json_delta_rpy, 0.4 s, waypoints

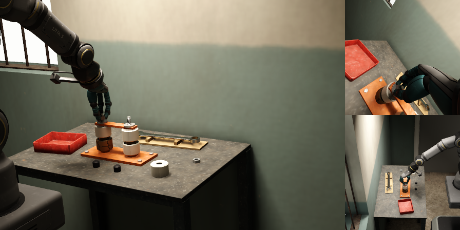R 503 48 909, -1 -1 -100, 98 19 -1, 9, tips 14 29 104, 20 49 105, 5 52 105. Base. Camera -610 -860 1319, 82 50 -28, 51 -86 -6

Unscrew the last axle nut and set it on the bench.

{"arm": {"position": {"x": 1.9, "y": -2.3, "z": 1.0}, "rotation": {"roll": 0.5, "pitch": -0.4, "yaw": 42.7}, "grip": 0.00, "thumb": {"thumb_x": -4.1, "thumb_y": 8.9, "thumb_z": -3.0}, "index": {"index_x": -0.4, "index_y": -4.9, "index_z": -1.4}, "middle": {"middle_x": 0.0, "middle_y": -5.2, "middle_z": -2.0}}, "base": {"forward": -0.1, "left": 0.0, "turn_left": 0.0}}
